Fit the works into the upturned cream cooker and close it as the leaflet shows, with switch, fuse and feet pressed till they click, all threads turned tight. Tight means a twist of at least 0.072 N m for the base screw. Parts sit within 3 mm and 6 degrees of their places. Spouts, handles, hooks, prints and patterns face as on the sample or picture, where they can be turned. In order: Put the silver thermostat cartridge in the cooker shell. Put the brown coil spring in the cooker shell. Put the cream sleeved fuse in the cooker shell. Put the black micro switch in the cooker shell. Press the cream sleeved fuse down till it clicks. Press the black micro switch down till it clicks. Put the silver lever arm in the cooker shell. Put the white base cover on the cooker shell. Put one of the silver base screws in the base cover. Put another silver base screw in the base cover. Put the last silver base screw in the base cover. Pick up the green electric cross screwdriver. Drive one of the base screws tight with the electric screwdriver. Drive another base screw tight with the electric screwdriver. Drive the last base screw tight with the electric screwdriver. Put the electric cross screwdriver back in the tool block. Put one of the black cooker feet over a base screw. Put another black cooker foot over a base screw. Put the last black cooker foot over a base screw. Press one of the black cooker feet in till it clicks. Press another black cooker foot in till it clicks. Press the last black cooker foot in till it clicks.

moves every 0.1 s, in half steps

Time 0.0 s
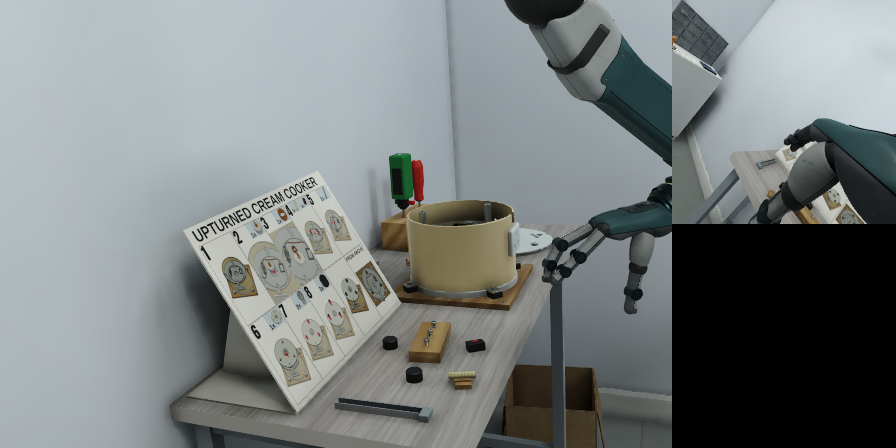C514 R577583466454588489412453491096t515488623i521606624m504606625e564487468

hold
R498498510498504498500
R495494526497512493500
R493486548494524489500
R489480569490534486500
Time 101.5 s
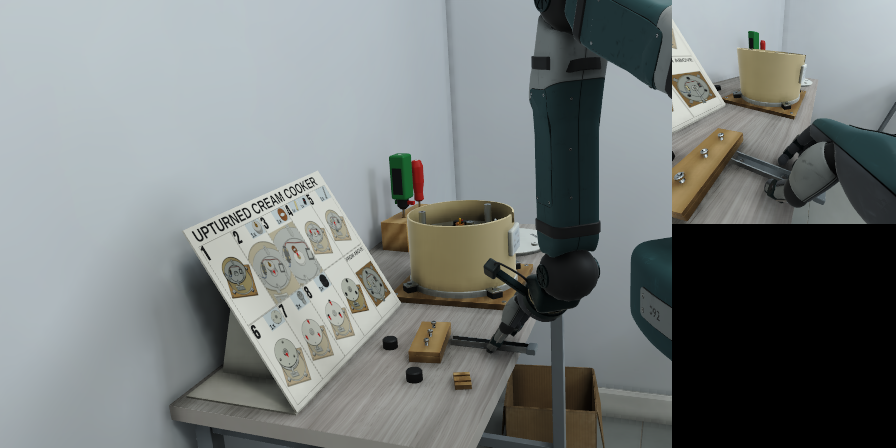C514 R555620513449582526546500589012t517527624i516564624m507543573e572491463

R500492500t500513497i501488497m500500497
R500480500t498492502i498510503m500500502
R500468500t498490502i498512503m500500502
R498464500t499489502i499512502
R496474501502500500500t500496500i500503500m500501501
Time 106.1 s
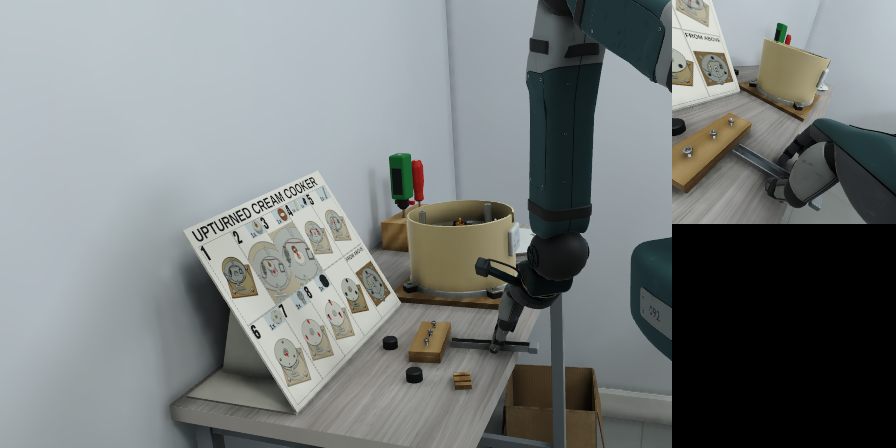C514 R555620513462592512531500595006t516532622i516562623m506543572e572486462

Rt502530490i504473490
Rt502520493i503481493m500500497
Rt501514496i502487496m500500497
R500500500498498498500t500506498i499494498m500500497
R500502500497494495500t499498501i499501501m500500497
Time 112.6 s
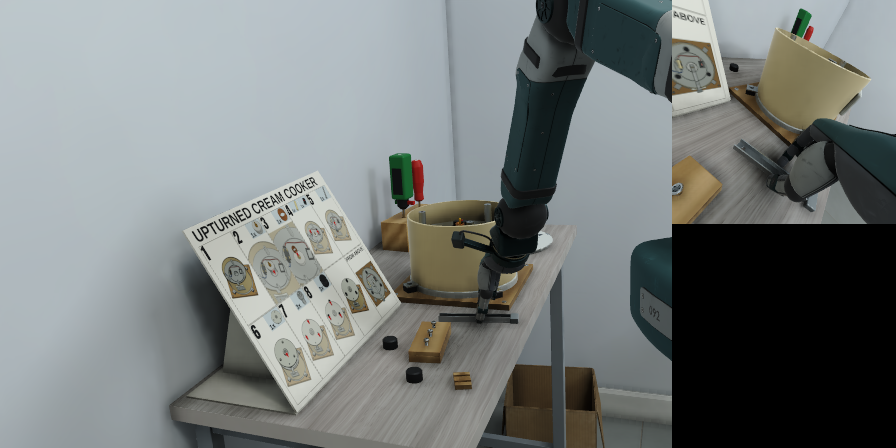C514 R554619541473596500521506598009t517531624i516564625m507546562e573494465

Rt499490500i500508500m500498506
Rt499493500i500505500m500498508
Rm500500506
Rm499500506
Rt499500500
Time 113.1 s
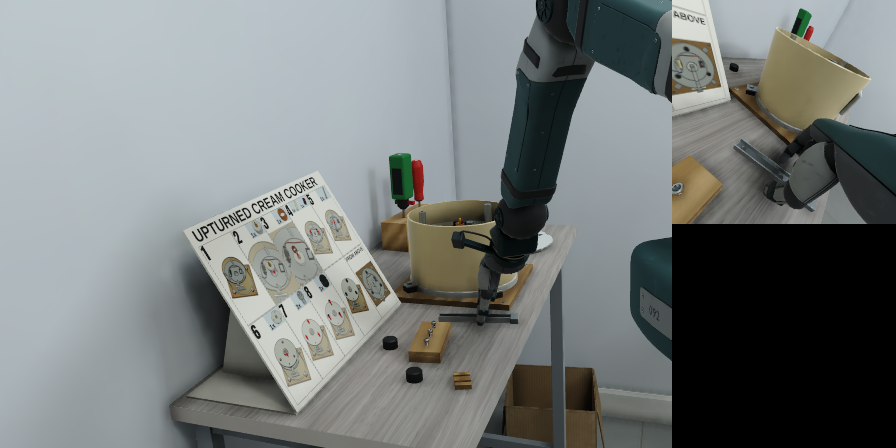C514 R554619541473596500521506598019t516523624i516570625m506544572e573494465

Rm500500502
Rm500500502
hold
Rt500503500i500499500
R500500500502504502500t501516497i501486497m500500498
R500500500505506505500t500504500i500497500m500500501
R502500498507508507500t502519495i502482495m500500498
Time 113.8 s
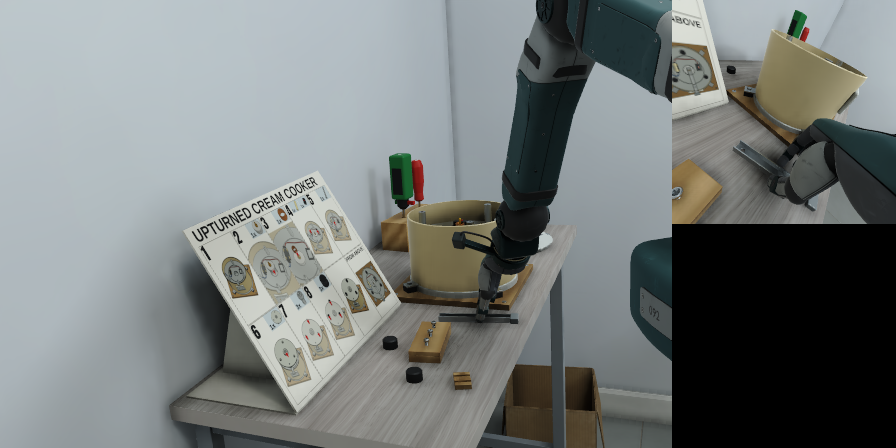C514 R554619541471596503523504597007t516532623i516563624m506543574e574494465

R502502498507508507500t499493502i499505502m500500501
R502502498507508507500i499506502m500500501
R502502498507506507500t499490502i499509502
R500502498505506505500t500495500i499504500
R500502498503504505500t500498500
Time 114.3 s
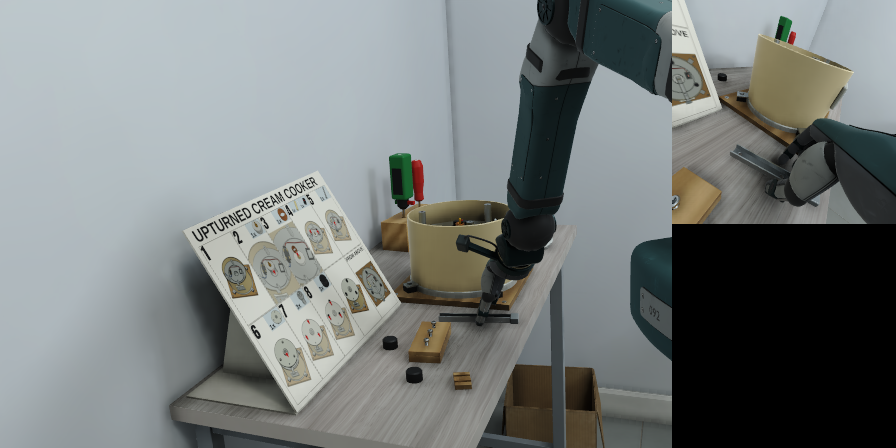C514 R555619541465593510530500595016t515526624i515569625m506543574e574494465

Ri500499500
hold
Rt500499500
hold
hold
R500504500
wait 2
Rt500504500i500494500
hold
Rt500505500i500493500
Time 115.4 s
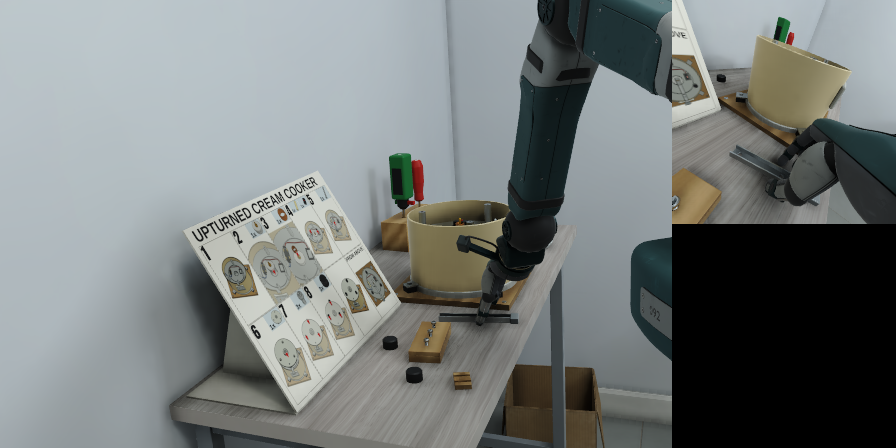C514 R555619541465593511530500595012t515528624i515565626m506543574e574494465

R500504500t500504500i500494499
Rt500504500
Rt500504500
Rt500502499i501496499
Rt501514495i503484494m500500498
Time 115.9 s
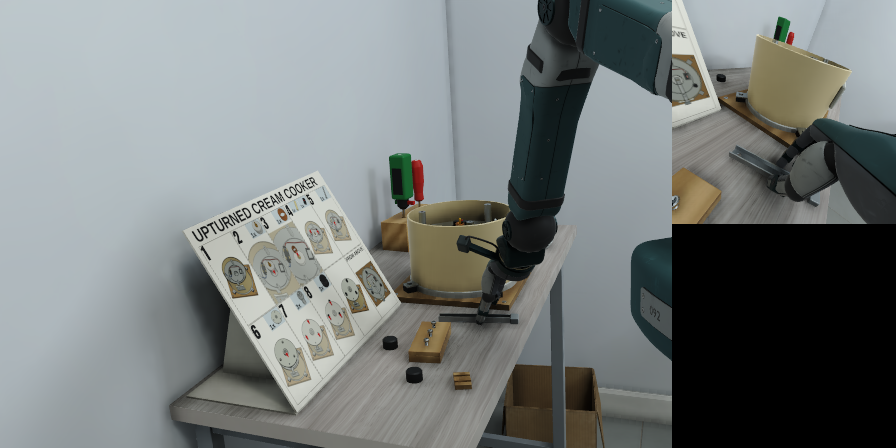C514 R555619541465593511530500595005t516532624i516560625m506543574e574494465

Rt502525490i505474489m500500497
Rt503530487i505472486m500500497
R500496502m500500497
R500480502t503530487m500500497
R500468500t502524491i504478490m500500497
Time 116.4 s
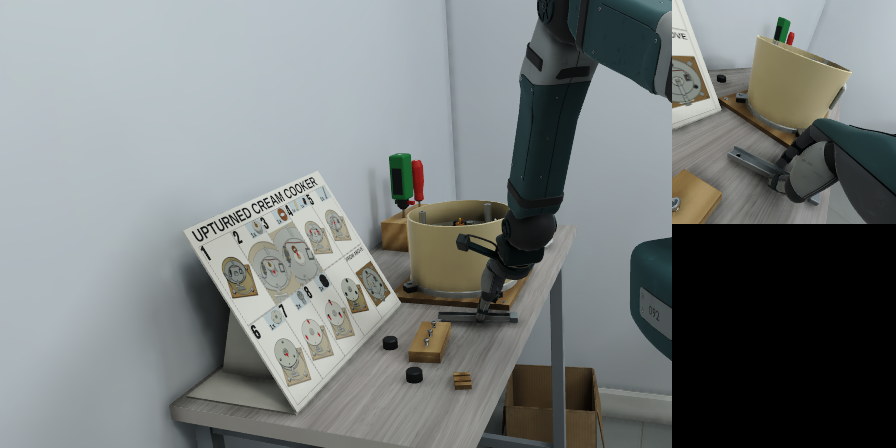C514 R555618541465593511530500595003t516533624i517558625m506544570e574493465

R500466498t502516494i502485494m500500497
R500472500t502512497i502489497m500500497
Rt502511497i502490497m500500497
R500496500t501511497m500500497
Rt501509497i501490496m500500497
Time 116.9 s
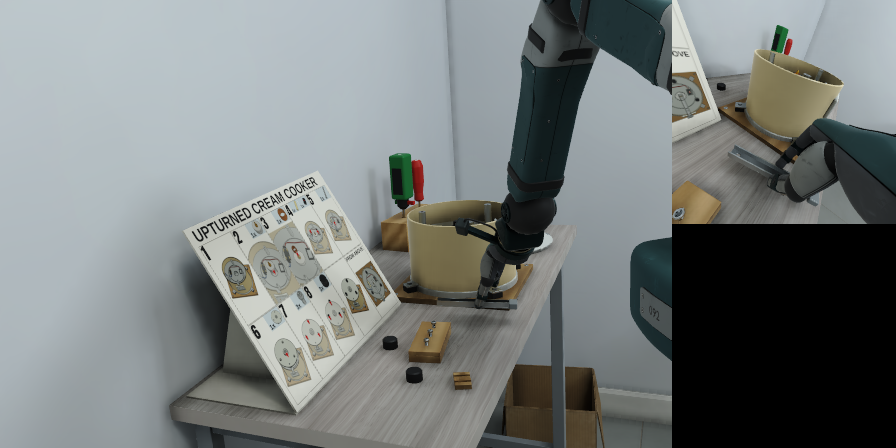C514 R555612541465593511530500595004t516533624i516559625m506544565e574489463

Ri501491497
R502494502m500501498
R503480505t501512496i502489496
R504460509500502500500t501513496i502487495
R505440515t501514496
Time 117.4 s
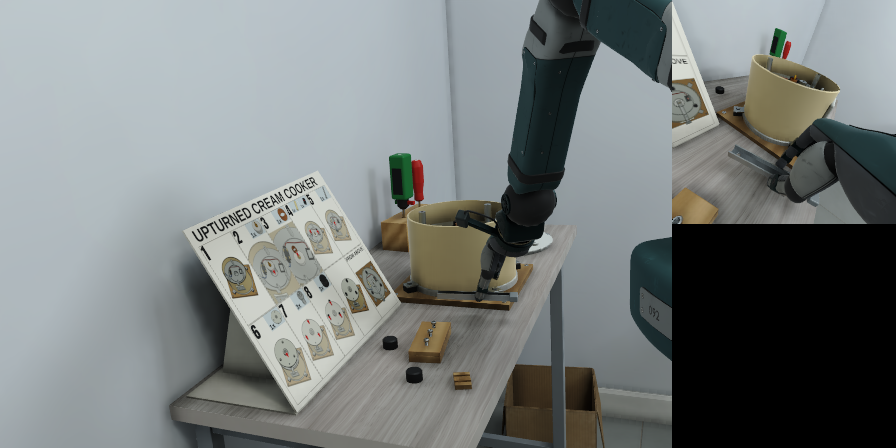C514 R555608542465593511531500595004t516533624i516558625m507545563e575485462

R507422520500504502500
R510408524502504502500
R511400528502504500500
R512400533500504500500
R518412546500506502500
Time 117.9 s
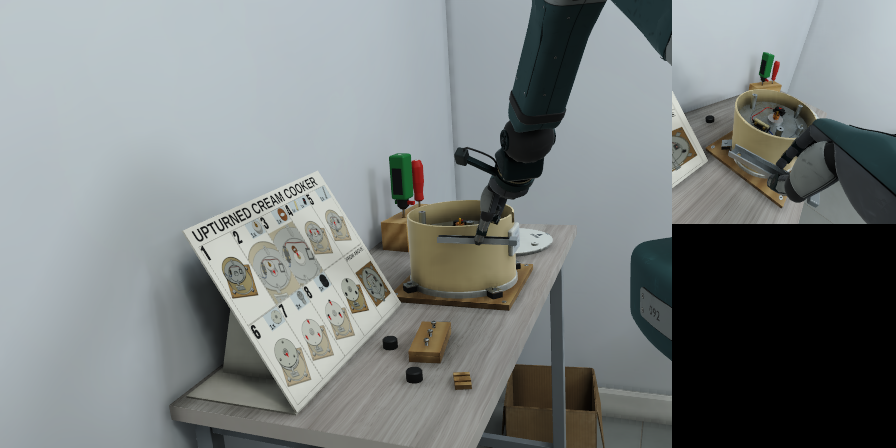C514 R558583549464592513534500594004t516533624i516558625m507545563e577472454

R524436566502508502500
R531462583504510503500
R536488592503512505500
R536506590503512505500t502515495i503486495
R534516582504508503500t502518494i503483493
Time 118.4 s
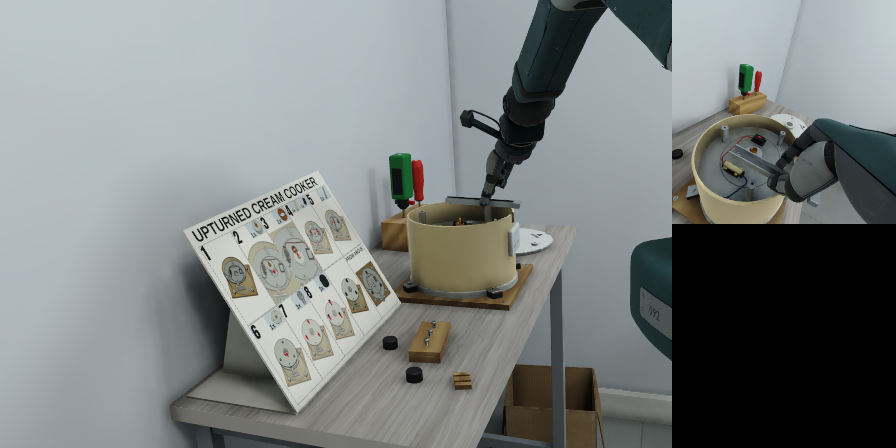C514 R566574571463591518542500591004t516533624i516558625m507545563e581481460

R527518564504506503500t502521493i503480492
R520514544502506502500t503524491i504477490
R512510525t502523491i504478490
R506504509t502514495i503485494m500501499
R504500503502500500500t501510497i502489496
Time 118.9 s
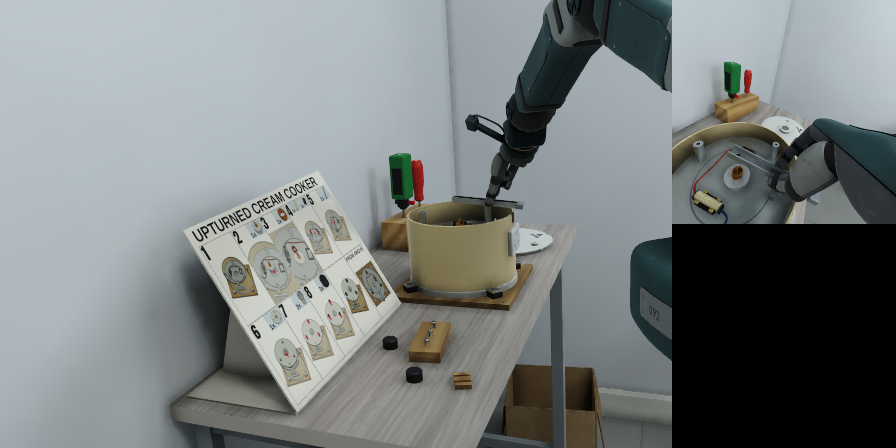C514 R570578582462590520546500589003t516534624i517559625m507545562e583493465

hold
R500500498502500500500
Rm500499501
R500500500
R500506500t501510497i501490497
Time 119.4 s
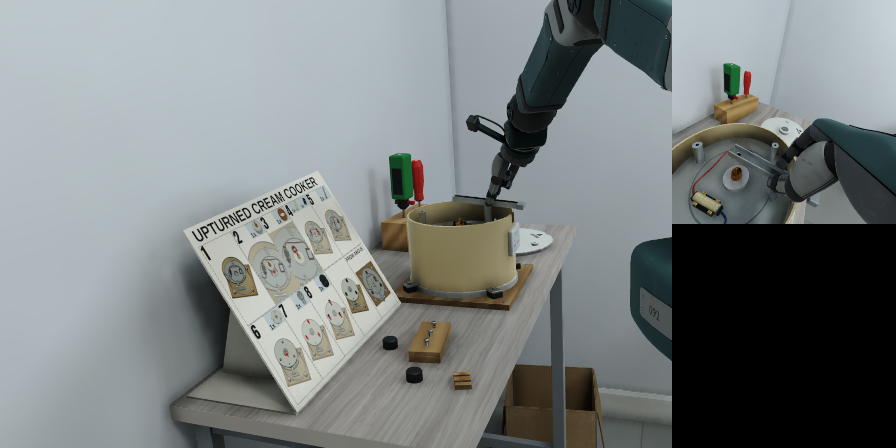C514 R570578582462590521546499589004t516533624i516558625m507545562e583492465

R498522500i501491497
R498532500t501509498
R498532500t501508498i501491497
R500528498502502500500i501492498
R500524498
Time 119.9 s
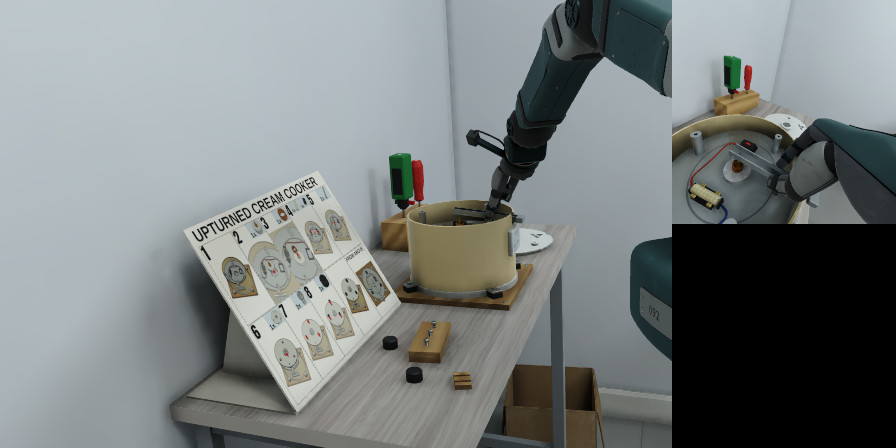C514 R570584582462590521546499589005t516532624i516559625m507545563e583496467

R500518500500500500500
Rt501508498
R500502500
Rt501509497i501491497
Rt501508498i501492498
Rt501504499i501496499
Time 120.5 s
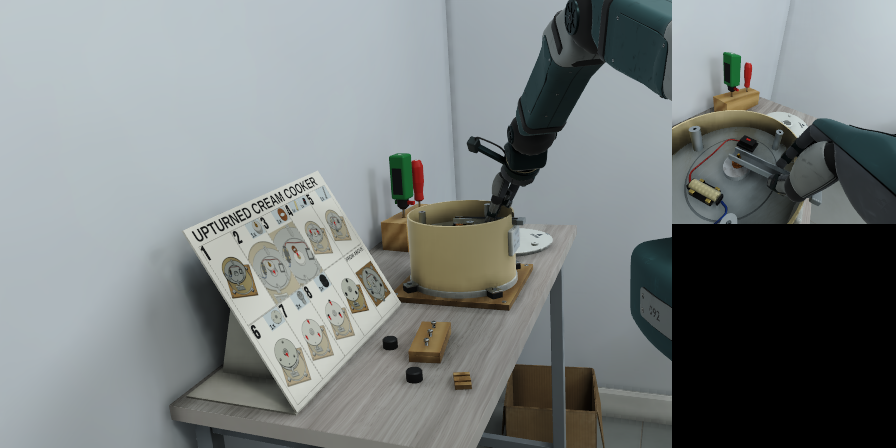C514 R570587582462590521546498589005t516532624i516559626m507545563e583498467

Rt500501500i500499500
Rt500498500i500502500
Rt500496500i499504500
Rt500494500i500507500m500500502
Rt499495500i499507500m500499505
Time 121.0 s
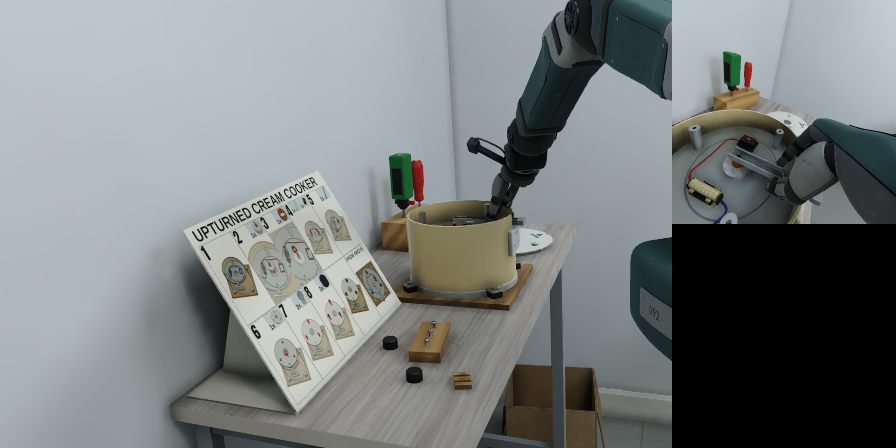C514 R570587582462590521546499589013t516527624i515564626m507545564e583498467

Rt499499500i499504500m500497506
Ri500501500m500499506
R500492500
R500480500m500501504
R501468496
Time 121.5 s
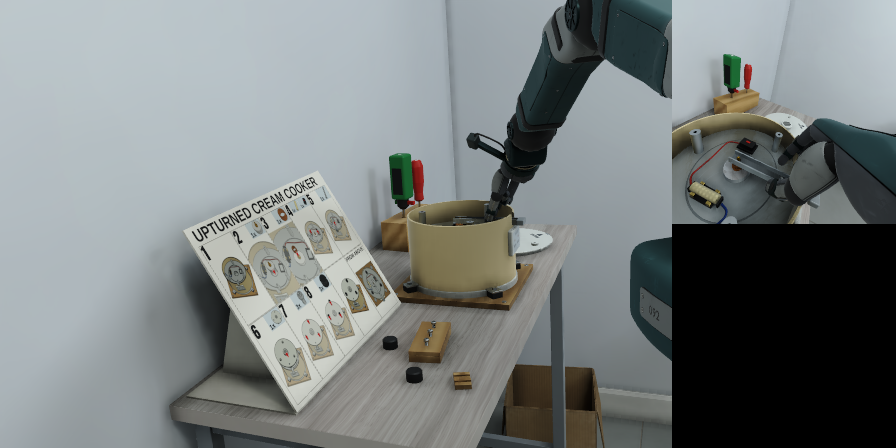C514 R570584582462590521546499589013t515527624i515567626m507543572e583497467

R500462488501496496500
R500466478499492492500m499500502
R499476463498486487500
R500484447497480481500
R498484435498476477500
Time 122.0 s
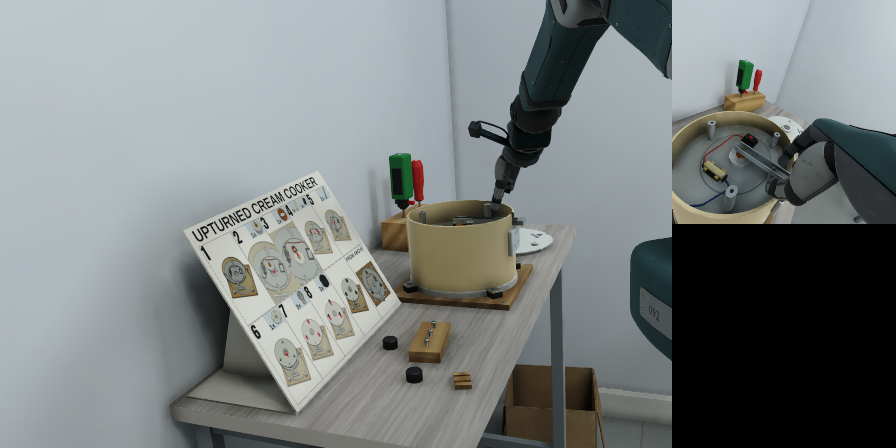C514 R570577572470594517534494594013t515527624i515567626m506543574e583485462

R497480428498474475500
R498480424497472475500
R498482424497470473500
R498482424497470473500
R498482424497470475500
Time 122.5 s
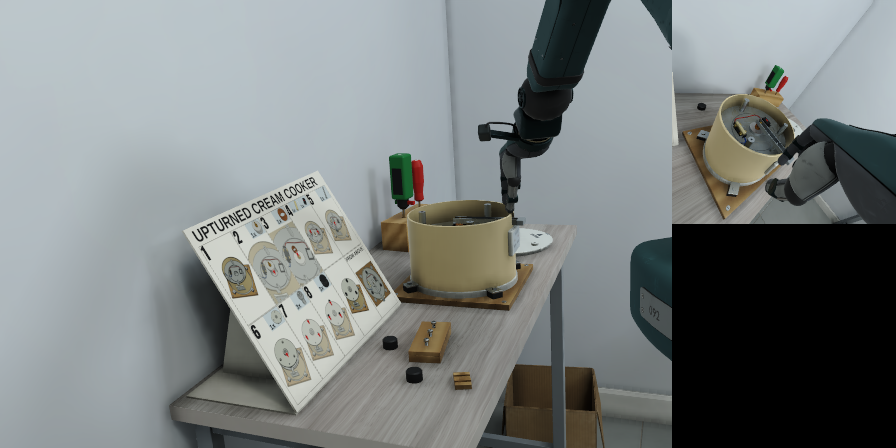C514 R571572551490599510506490599013t515527624i515567626m506543574e582468451

R498482422497470475500
R498482424498470475500
R499484427498470475500
R498486433498472477500
R498490445497478481500
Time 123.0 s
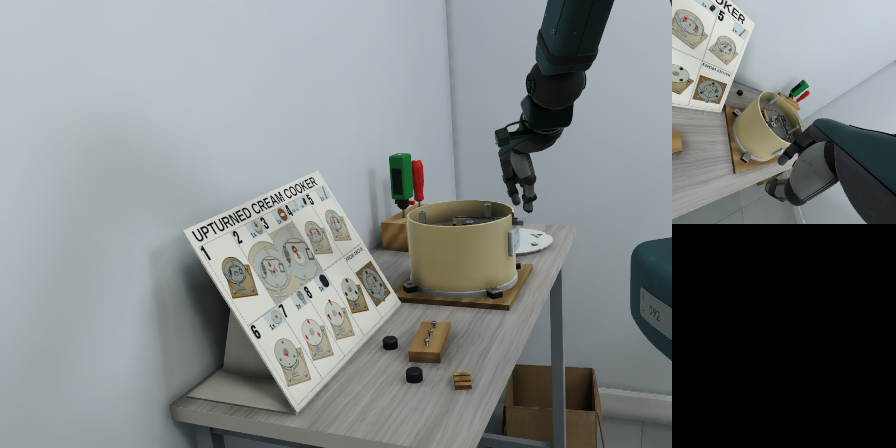C514 R572568532510599510477493597013t515527624i515567626m506543574e582456438

R499498459498484487500
R498512475497490493500
R498518489
R500512498498498500500
R500502500500500500500
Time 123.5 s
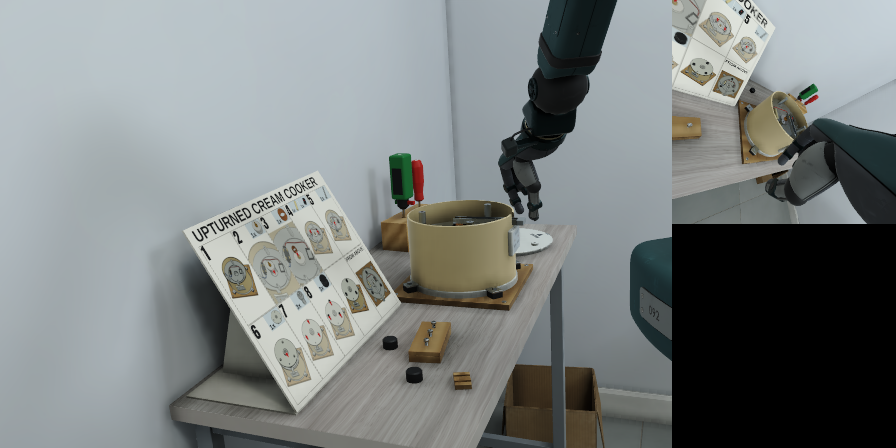C514 R572570527515598510471495596013t515527624i515567626m506543574e581454436

hold
hold
B500500502
B499500508
B498500517
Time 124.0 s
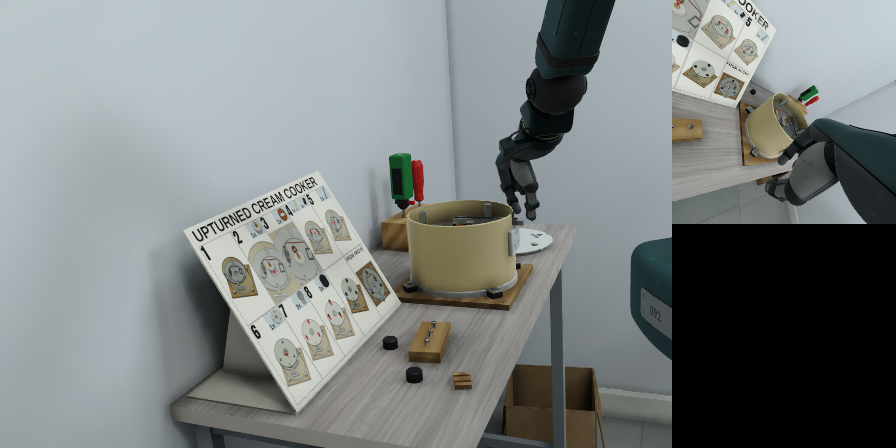C514 R570570527514598510470495595013t515527624i515567626m506543574e581454436

B498500528
R500500500 B497500537
R498500500 B496500546
B495500553
R500500498 B495500560
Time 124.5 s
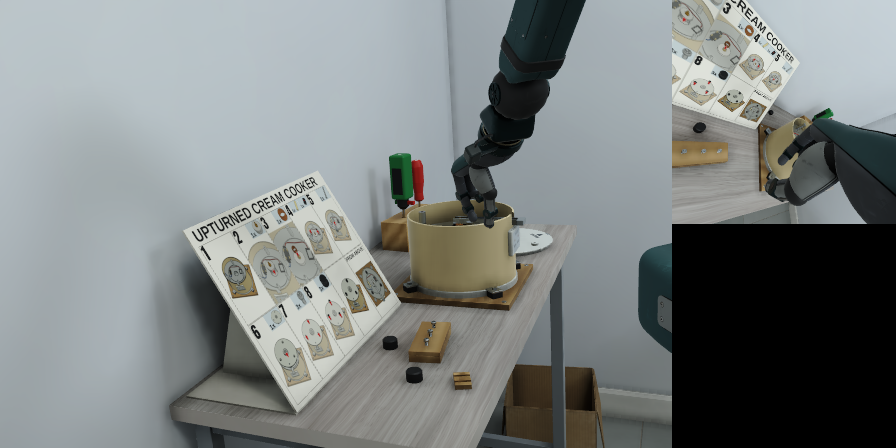C514 R549570520512598512454495589013t515527624i515567626m506543574e576454433

B494500566
R498500500 B494500572
B494499576
B493499578
B493499579
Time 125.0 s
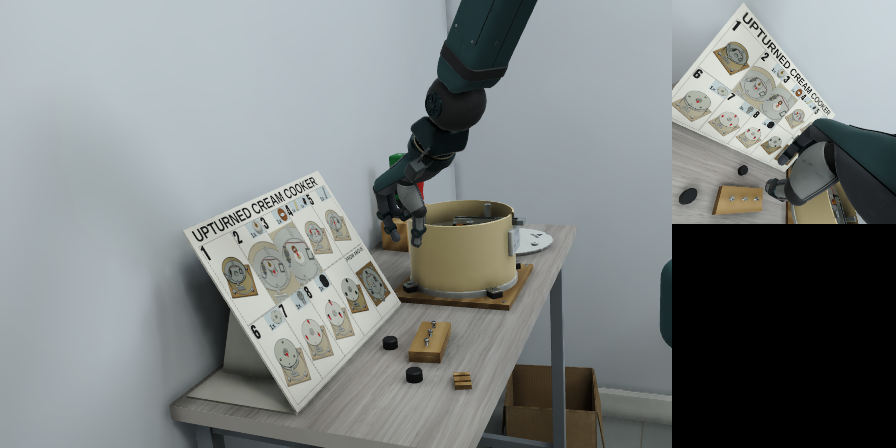C514 R518570502509598515431495573013t515527624i515567626m506543574e568454426

R500500500500498500500 B493499580
B493499580
R498500498500500500500 B493499578
B494499574
B494499570
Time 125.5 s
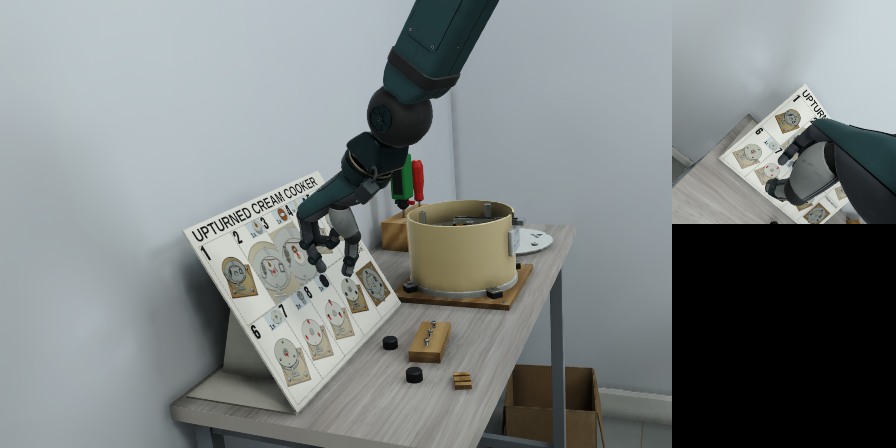C514 R492570474504598517413495549013t515527624i515567626m506543574e561454416

R500500500 B494500565
B495500559
B496500551
R500500500 B496500543
B497500534
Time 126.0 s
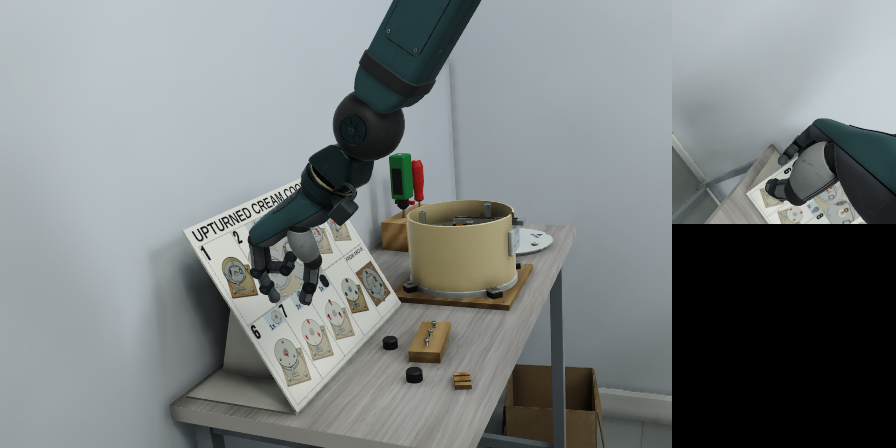C514 R479570451501598518405495531013t515527624i515567626m506543574e559454408

B498500526
B499500516
R500500500 B499500506
B496500501
B488500500
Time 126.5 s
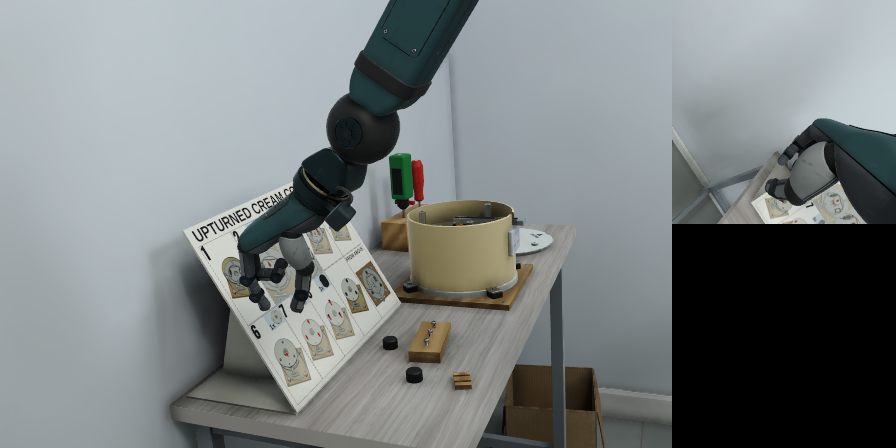C514 R478570447500598518404495527013t515527624i515567626m506543574e559454406

B479500499
B471500499
B464500499
B457500499
B451500499
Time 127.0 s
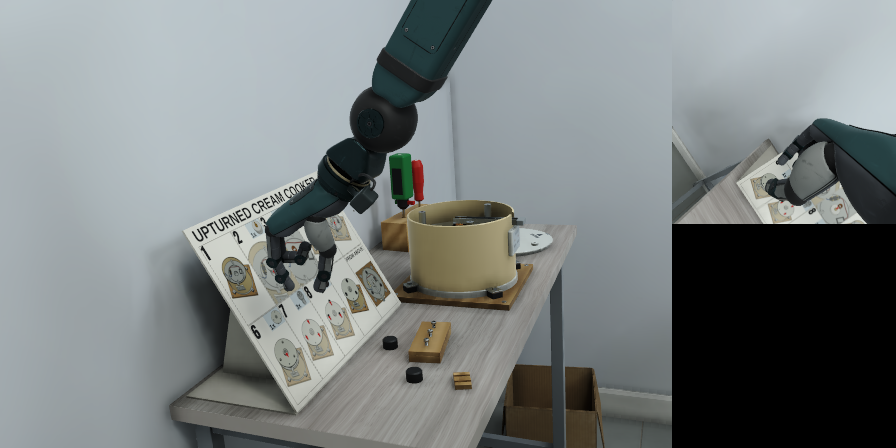C514 R485570465500598518404495527013t515527624i515567626m506543574e566454422

B445500500
B440500500
B436500500
B433500500
B431500500
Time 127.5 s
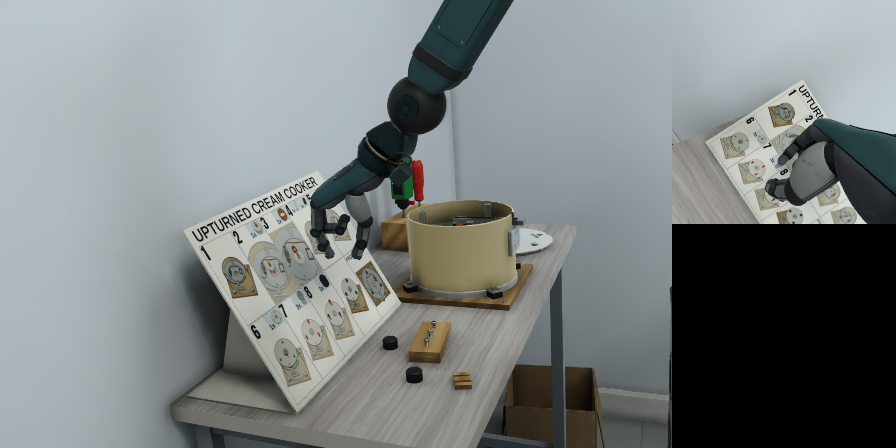C514 R498570497500598518404495527013t515527624i515567626m506543574e578454452

B429500500
B429500500
B431500500
B433500500
B436500500
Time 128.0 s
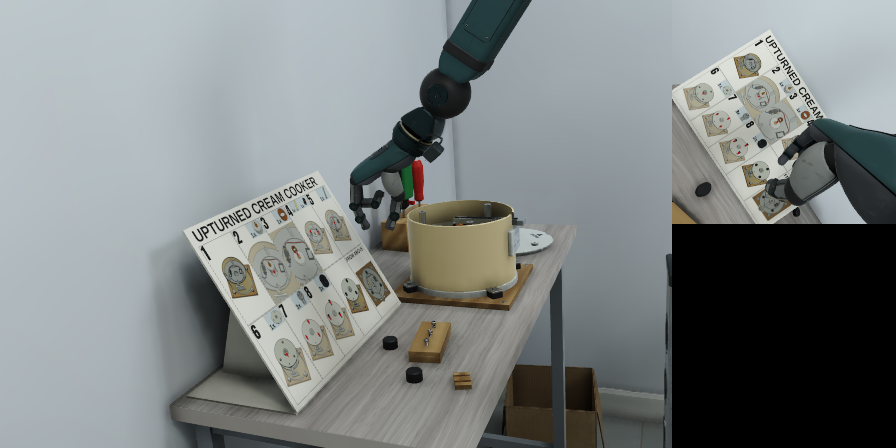C514 R513570532500598518404495527013t515527624i515567626m506543574e593454487

B440500500
B445500500
B450500500
B457500500
B464500500
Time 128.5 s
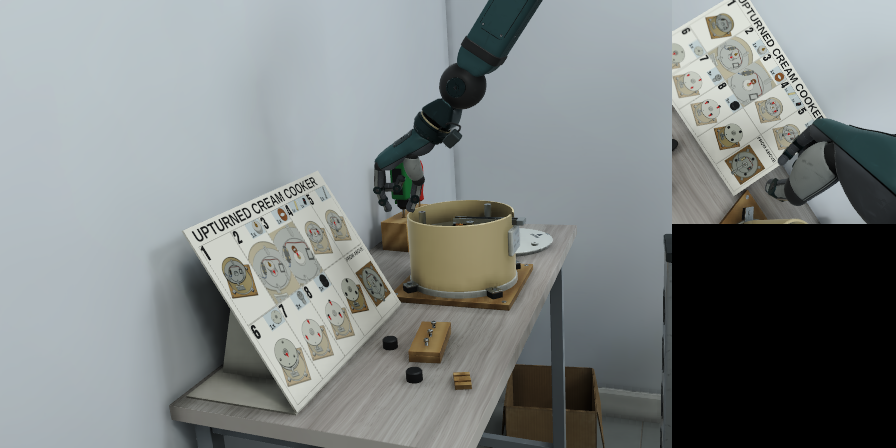C514 R524570557500598517404495527013t515527624i515567626m506543574e604454514

B472500500
B480500500
B488500500
B495500498
B499500492
